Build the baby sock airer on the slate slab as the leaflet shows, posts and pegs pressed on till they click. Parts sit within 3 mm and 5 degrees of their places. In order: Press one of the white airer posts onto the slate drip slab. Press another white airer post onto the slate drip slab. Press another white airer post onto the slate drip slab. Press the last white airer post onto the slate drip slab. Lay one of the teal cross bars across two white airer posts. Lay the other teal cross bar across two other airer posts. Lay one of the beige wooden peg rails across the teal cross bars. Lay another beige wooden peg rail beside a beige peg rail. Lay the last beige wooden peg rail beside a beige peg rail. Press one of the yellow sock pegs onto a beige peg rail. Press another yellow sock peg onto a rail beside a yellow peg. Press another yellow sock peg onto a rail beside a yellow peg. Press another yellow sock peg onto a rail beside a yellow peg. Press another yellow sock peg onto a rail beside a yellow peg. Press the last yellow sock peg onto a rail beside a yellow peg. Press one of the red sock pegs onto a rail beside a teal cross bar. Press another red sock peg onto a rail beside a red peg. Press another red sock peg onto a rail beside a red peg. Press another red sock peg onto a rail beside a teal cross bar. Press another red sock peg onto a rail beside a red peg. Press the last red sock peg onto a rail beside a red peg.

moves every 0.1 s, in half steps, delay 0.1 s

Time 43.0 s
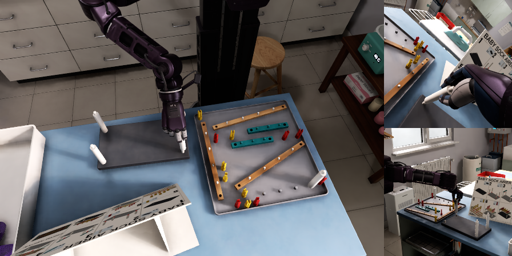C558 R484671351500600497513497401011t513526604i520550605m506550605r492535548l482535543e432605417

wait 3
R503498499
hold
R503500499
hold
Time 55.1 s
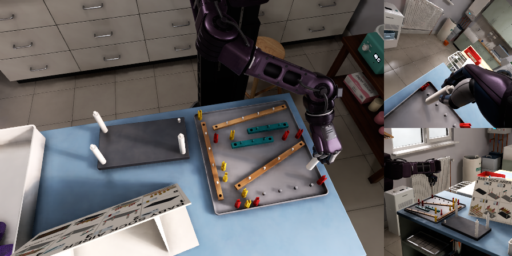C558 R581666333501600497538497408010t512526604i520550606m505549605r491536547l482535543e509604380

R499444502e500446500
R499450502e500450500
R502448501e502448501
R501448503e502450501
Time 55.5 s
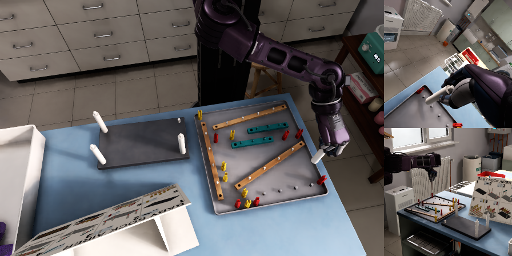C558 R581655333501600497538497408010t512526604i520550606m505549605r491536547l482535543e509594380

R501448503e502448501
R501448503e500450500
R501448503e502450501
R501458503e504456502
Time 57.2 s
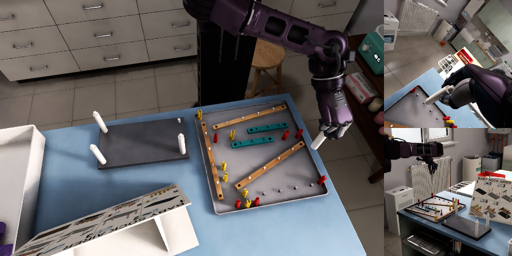C558 R571641337501600497533497406011t512526604i520550606m505549605r491536547l482535543e497580379

R395524552500516500500e405508511
R394526554502516501500e407506516
R394528554502516501500e407506522
R393530556502518501500
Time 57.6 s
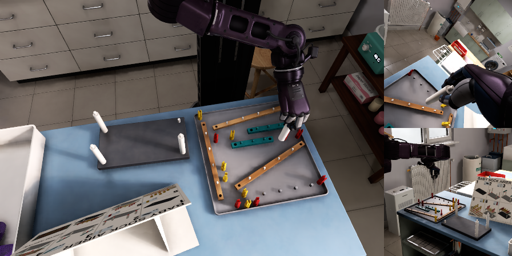C558 R551646347501600497524496403011t512526604i520550606m505549605r491536547l482535543e479581382

R393530556499516502500
R393532556499516502500
R394532554501516503500e414512547
R394532554502518501500e419508551
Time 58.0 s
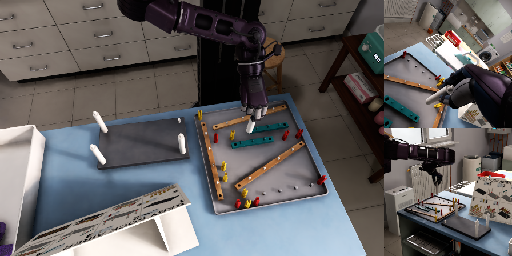C558 R530652357501600496513496401011t512526604i520550606m505549605r491536547l482535543e462585390

R396532553502516501500e418506557
R396534553500516500500e422508563
R394534554500516500500e425502569
R396536555500516500500
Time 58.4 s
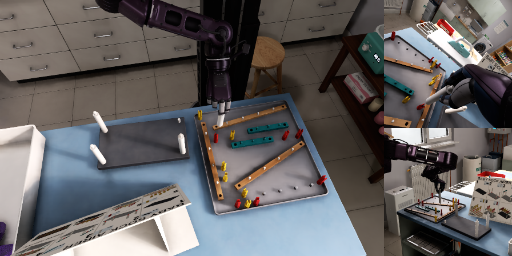C558 R510658367500600497502497400011t512526604i520550606m505549605r491536547l482535543e446586402

R399536552500516500500
R402536549501516503500
R416532541501514503500
R432530535499510502500
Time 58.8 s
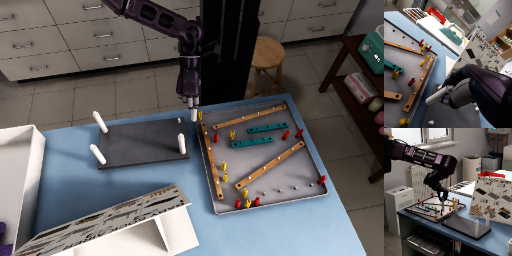C558 R490665377500600497491497400011t512526604i520550606m505549605r491536547l482535543e436585415

R451526525500508500500
R467522517
R484514508500504500500t501513497m500496499
hold
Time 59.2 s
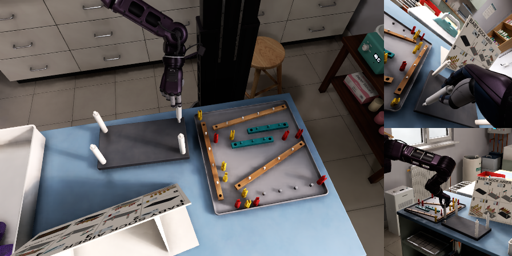C558 R481670381500600497487497401011t512526604i520550606m505549605r491536547l482535543e433585420

hold
hold
hold
hold
hold
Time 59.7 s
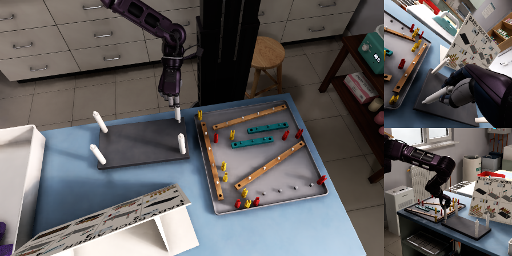C558 R481671381500600497486497401011t512526605i520550606m505549605r491536547l482535543e433586420

R504500500
hold
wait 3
R502500501503498497500
R502502501
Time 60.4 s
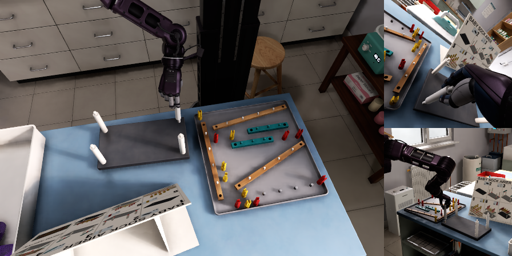C558 R481671381500600497486497401011t512526605i520550606m505549605r491536547l482535543e433586420

R500506500503500497500
R502508501
R502510501
R502510501
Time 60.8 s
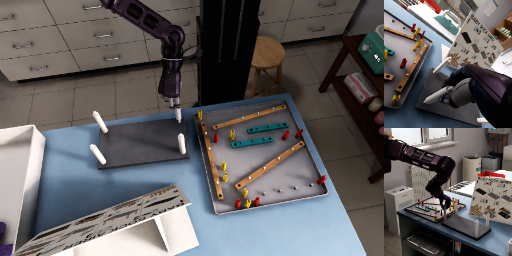C558 R481672381502600499486499401011t512526605i520550606m505549605r491536547l482535543e433586420

R502510501
R502510501
R502510501
R502508501
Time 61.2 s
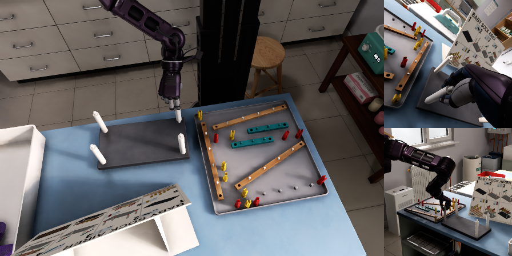C558 R481674381501600499486499401011t512526605i520550606m505549605r491536547l482535543e434587419

hold
R504502502t503513496
hold
R502500501
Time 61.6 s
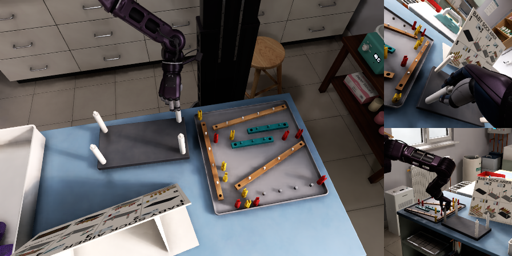C558 R481675381502600499486499401011t512526605i520550606m505549605r491536547l482535543e434588419

Rt502514495i499490496
R502502501t503520492i498487495m500492496
R502506501t503521492i498486495
R502510501
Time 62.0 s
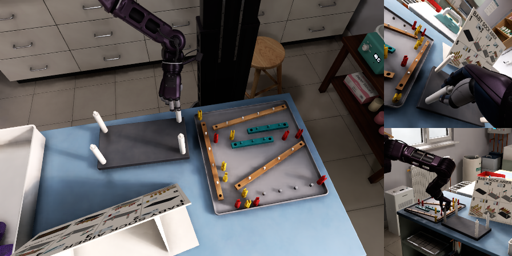C558 R481676382502600499486499401010t512527605i520550606m505549605r491536547l482535543e434588419

R502510501
R502510501
R502510501e506502491
R502510501
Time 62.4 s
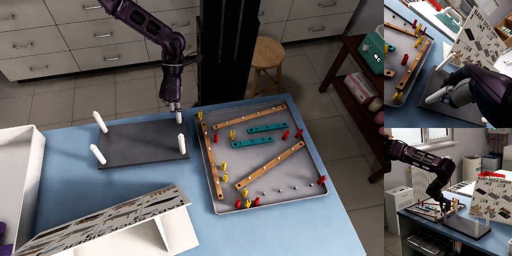C558 R481677381502600499486499401009t512527605i522549606m506549605r491536547l482535543e435589418

R502512501t505521492
R502516501
R499520502
hold
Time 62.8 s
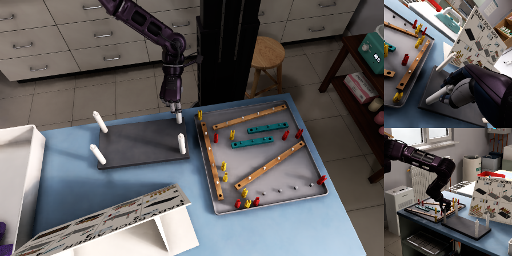C558 R481678381502600498486498401009t512527604i522549606m505549605r491536547l482535543e435589417

R503500499500500500500t503521492i496490496m499491496
R503498499
hold
hold
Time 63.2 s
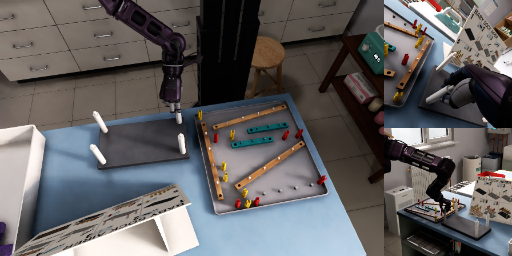C558 R481678381502600498487498401009t511527604i520550606m505549605r491536547l482535543e435589418

hold
R501502498
R500502500t503515495i499492497m500493497
R500500500t501504499i500498499m500498499
R500498500t500499500i500501500m500501500
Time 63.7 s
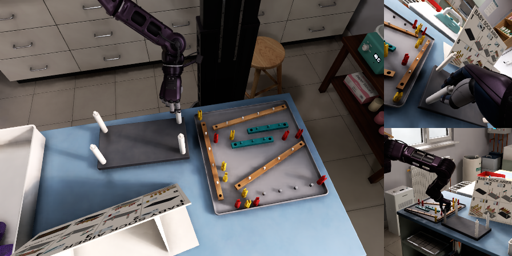C558 R481678382502600498487498401010t510527604i520550606m504549605r491536547l482535543e435589418

R503496499t500497500i499503500m500504500
R502494501t500495500i500506500m500506500
R502488501t501489500i499512500m500512500r500499504l500499503
R502478501t502492500i500509500m500509500r500499503
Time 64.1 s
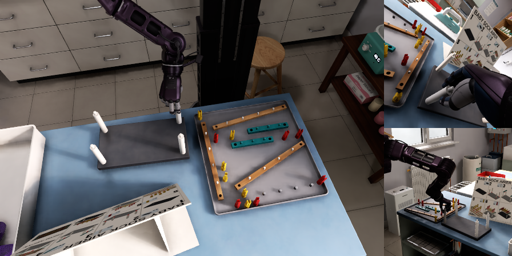C558 R481677381502600498486498401024t511520604i520557606m504556605r491535548l482534544e435588418

R504462500t502496500m501505500r501498503l500499505
R507444499t501500500r500499504
R517422496502498501500l501499503
R529410492502496501500r500501503l500500501
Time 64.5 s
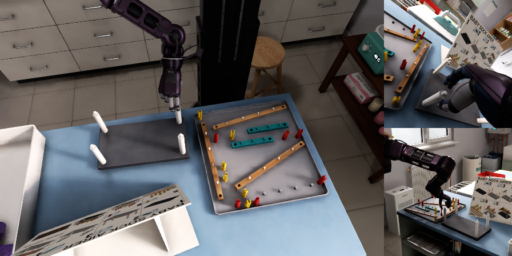C558 R482667381502600498487498401033t512516604i520562606m505561605r492534553l482533549e432584421

R551418486500492500500r500500502l500500501
R572436477499490502500e522490457
R594472471499486502500e546506424
R607504466501486503500
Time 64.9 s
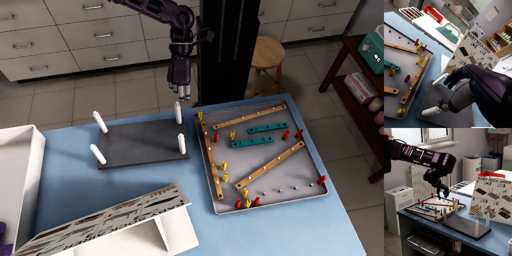C558 R494654377501600498493498400033t512517604i520562606m505561605r492534555l482533550e435581415

R612534464502484501500
R609550465500486500500
R603562469500486500500
R599570474499486502500e594552445
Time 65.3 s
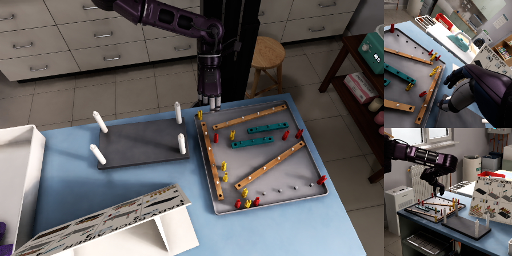C558 R514663370500600499503499400033t512517604i520562606m505561605r492534555l482533550e452590399

R593574473497486501500e591550457
R590578474498488499500e591552468
R586582475500488500500e588554480
R579580476500490500500e584552489
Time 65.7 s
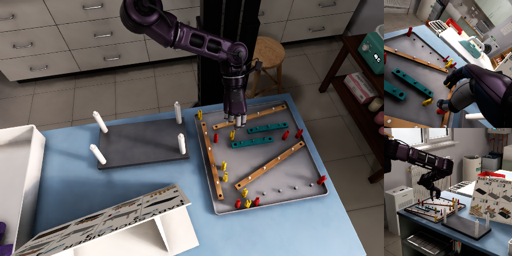C558 R532678365500600499511499401033t512517604i520562606m505561605r492534555l482533550e470600391

R566572481498490499500e572546497
R551560486498492499500
R533544492
R519532495
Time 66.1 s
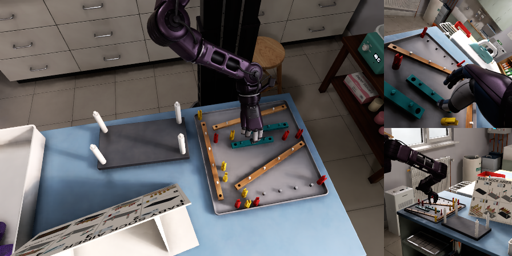C558 R542690361500600499516499401033t512517604i520562606m505561605r492534555l482533550e482608391

R509518499
hold
hold
hold
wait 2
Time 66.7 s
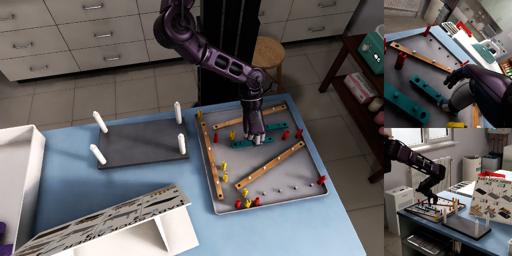C558 R543692361500600499516499401033t512517604i520562606m505561605r492534555l482533550e484610392

R501500503
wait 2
R501502503t500501500i500497500m500499500
R501520503500498500500t500505500i500494500m500495500
R501540503i500494500
R501544503t500505500i500493500m500495500
R501532503498500499500t500504500i500493500m500495500
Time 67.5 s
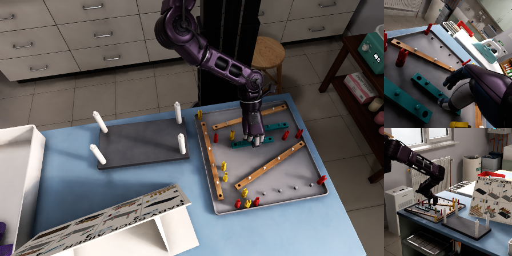C558 R543697361500600499517499401023t512521604i520556606m505557605r492534555l482533550e486613394

R503516503t500504500i500493500m500495500
Rt500504500i500493499m500495500
Rt500499500i500498499m500495500
Rm500495500
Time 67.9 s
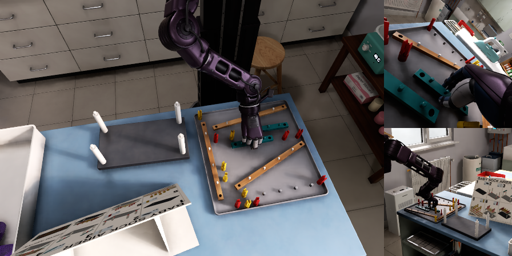C558 R543700362500600498517498402015t512523605i520550606m505551606r492534555l482533550e486615395

Rt501507499i499496499m500499499
Rt501512498i499494499m500499499r500500498l501500498
hold
R500490500t501509498m500497499r500500497e501490492
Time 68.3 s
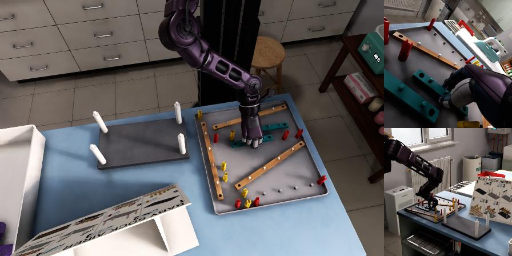C558 R543700362500600498517498402014t512523605i520550606m506551606r492534554l482533549e486615395

R502470501i499494498l500500498
R503442499r500500498
R502416501
R493406501499504502500m499497498r500501498l500501498e467446476
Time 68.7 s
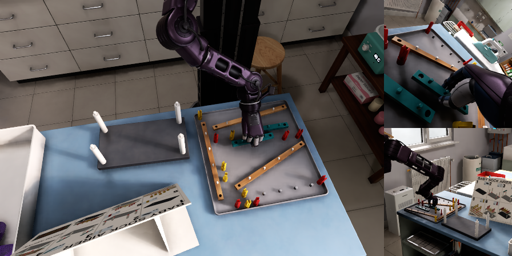C558 R543693361500600498517498402014t512523605i520549606m506551606r492533552l482533547e483609392

R478406502499510502500e459442479
R452416500502518501500
R423428499502530501500
R398442497500538500500r500501499
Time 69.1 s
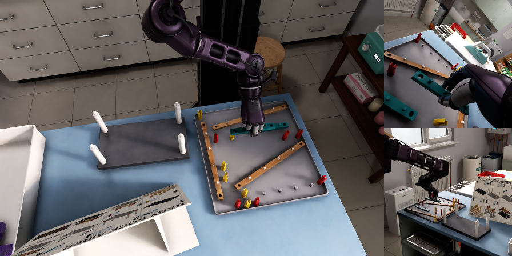C558 R537676361500600498509498400014t512523605i520549606m505551605r492534550l482534545e473599390

R386454499500542500500e419466525
R384464498500544500500e423466529
R386470499499544502500e428470533
R384476498501544503500e430474539
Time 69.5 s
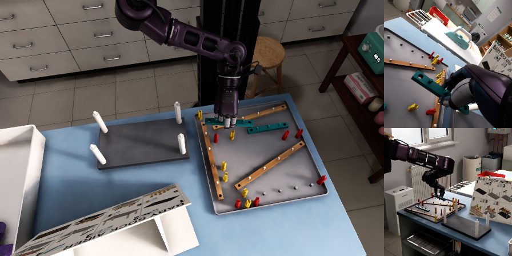C558 R515668361500600498481498402014t512523605i520549606m505551605r492535549l482534545e458593395

R384480498502542501500e433474542
R384482498500542500500e440472542
R386484499499544502500
R384486498499544502500
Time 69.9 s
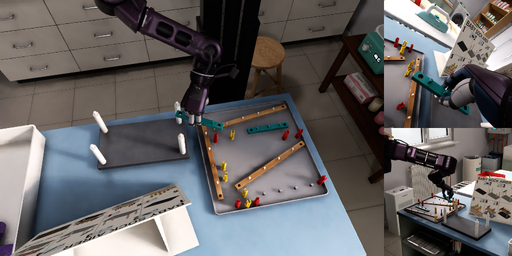C558 R493664360500600498455498411014t512523605i520549606m505551605r492535549l482534545e446588403

R384488498499544502500
R384490498500544500500
R386492499500544500500i499494498m500498500
R384492498500544500500e471478534
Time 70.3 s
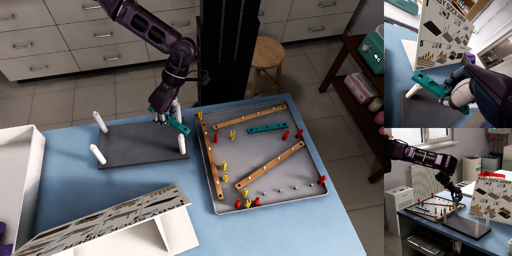C558 R470662360499600499431498428014t512523605i520549606m505551605r492535549l482534545e437584412

R384494498501542503500
R387496497501542503500
R387500497500542500500
R387502497500544500500
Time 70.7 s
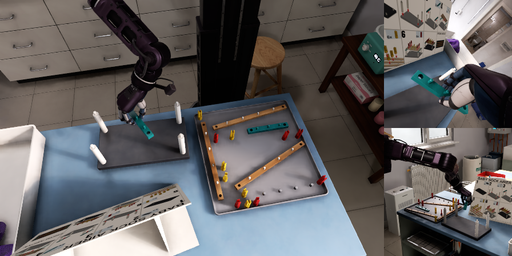C558 R447661359498600500413498450014t512523605i520549606m505551606r492535549l482534545e433581418

R387504497499542502500
R397508499499540502500
R409514500499534502500
R431516500499526502500
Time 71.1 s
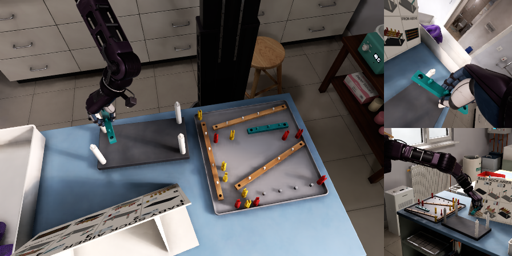C558 R426663359499600500403499476014t512523605i520549606m505551606r492535549l482534545e433582419

R455518499499516502500e510506487
R477514499499510502500
R491508501
hold
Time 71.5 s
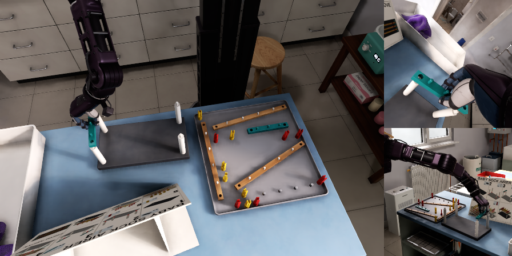C558 R417666358498600500401498487014t512523605i520549606m505551606r492535549l482534545e434583417

hold
hold
Rt503509498i499493498
R502498501500502500500
R504498502500510500500
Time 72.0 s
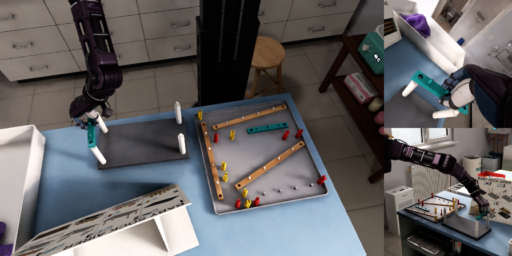C558 R417666359498600500401498487014t512523605i521549606m505551606r492535549l482534545e434583417

R506500502497516501500
R506504502497514501500
R504508502
R502510501
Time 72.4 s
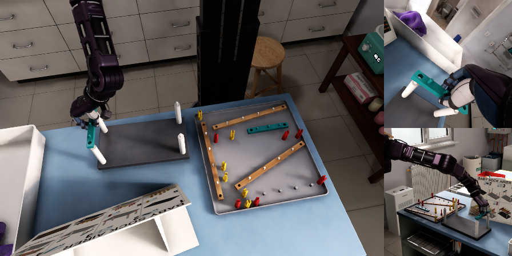C558 R418667359497600499400497495014t513523605i521549606m505551606r492535549l482534545e435584415

R502512501
R502510501
R502512501
R502510501
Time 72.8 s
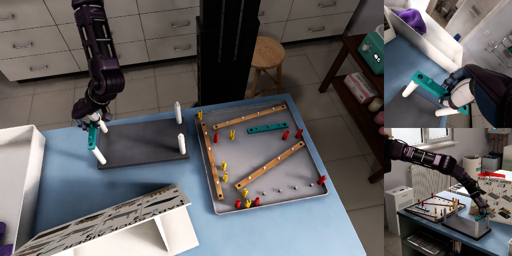C558 R418669359498600499400498495014t512523605i521549606m505551606r492535549l482534545e436585414

R502510501
R502506501
hold
R502498501
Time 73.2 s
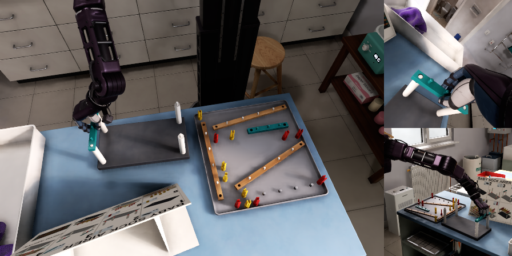C558 R418671359497600499400497495014t512523605i521549606m505551606r492535549l482534545e437586414

hold
hold
hold
hold
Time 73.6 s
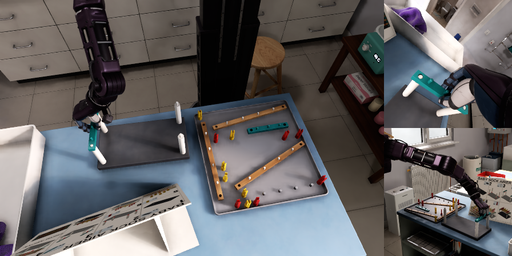C558 R418671359497600499400497495015t512523605i521549606m505551606r492535549l482534545e437586414

hold
Rt501504499i499497499m500499499
R504498502t501500500i500500501m500499500
R504496502t500498500i500502500m500502500
R502494501t500496500i500504499m500505500
R502492501t500491499i501515499m500511499r500500501l500500501
R504486502t500493499i500512499r500498503l500500502
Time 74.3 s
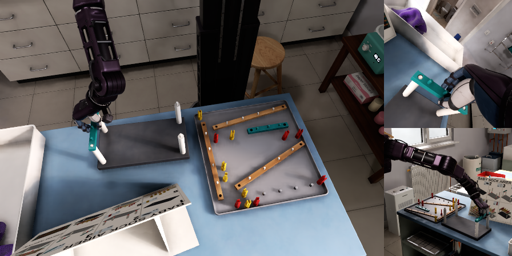C558 R418670358498600499400497495025t512518605i521555606m505557605r492535549l482534545e436586414

R506470500t500498500m500505500l500500503
R513452499500496500500i499501499r500499503
R536436497500488500500t500502500i499499500
R563432493500480500500r500500502l500500501
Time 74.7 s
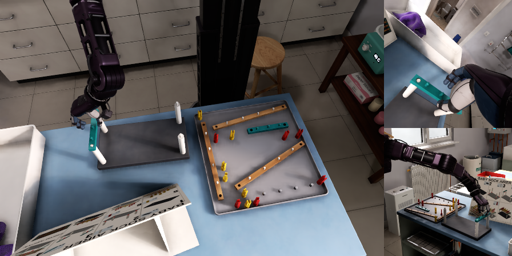C558 R420662358498600499400497492033t512516605i520562605m505562605r492533553l482534548e434582417

R592444492500470500500r500500502l500500501
R612462490502464501500l501499502
R625484490503458499500
R629496492501458498500e519498469
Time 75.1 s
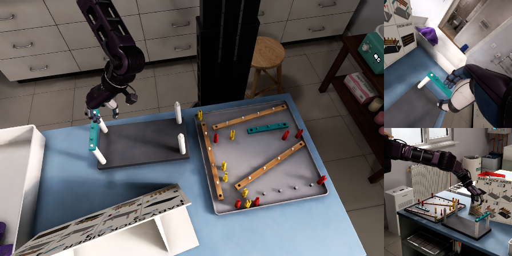C558 R439654356497600499405497470032t512517604i520561605m505562605r492533555l482533550e434580417

R629508496501458498500e525494460
R628512498500458500500e533496451
R625520501500458500500e537506452
R626522504500458500500e544514451
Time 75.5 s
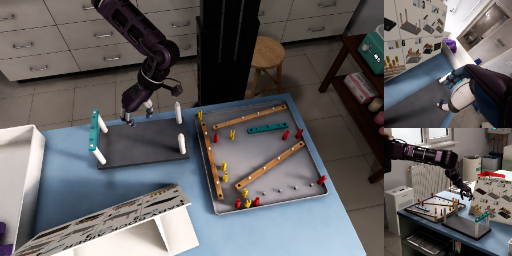C558 R463656355498600498416497445032t512517604i520561605m505562605r492533555l482533550e440580408

R626526508501458498500e548516451
R625530512501458498500e556514447
R622532513501458498500e563512446
R620534514500458500500e568520450
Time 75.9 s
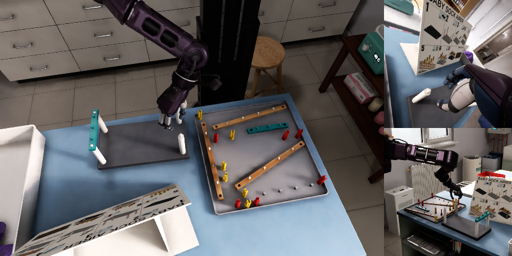C558 R487662357499600498435498424032t512517604i520561605m505562605r492533555l482533550e450583398

R618536518500460500500e567524456
R620538523500458500500
R619538525500458500500
R618540529500458500500e576538473
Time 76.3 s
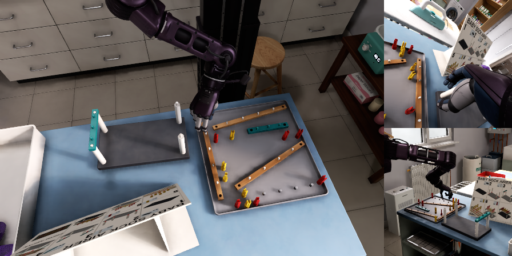C558 R510669360499600498458498409032t512517604i520561605m505562605r492533555l482533550e464589390

R615542530501460498500e578538478
R615544532501460498500e580538483
R612546533500462500500e582542490
R611546534500462500500
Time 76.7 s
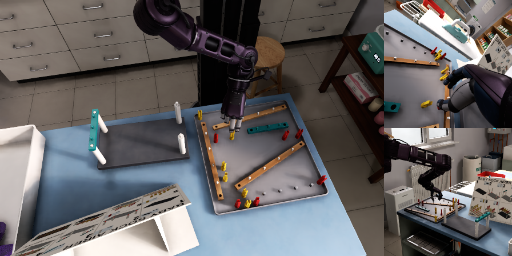C558 R532678366499600498483498401032t512517604i520561605m505562605r492533555l482533550e480596386

R610546538500462500500
R603546538500464500500
R588542534500468500500
R572538529501474498500
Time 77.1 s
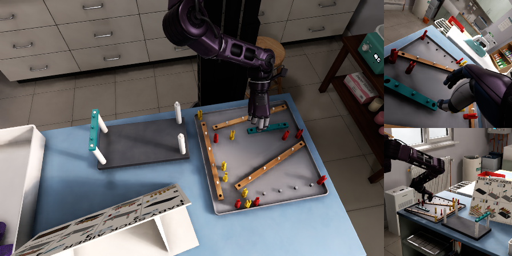C558 R551687372499600498507499400032t512517604i520561605m505562605r492533555l482533550e495605388

R551530523499482497500
R533522515498488499500
R516512509
R507504505500498500500
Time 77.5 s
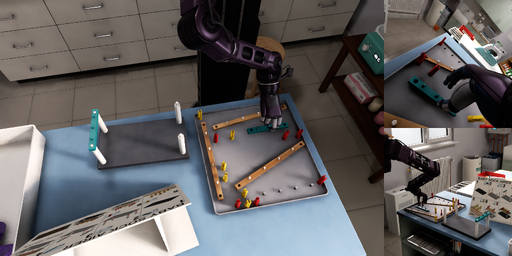C558 R558692375500600498517498401032t512517604i520561605m505562605r492533555l482533550e500609390

hold
hold
hold
R500524500t500505500i500495500m500495500
R497544501e497536523
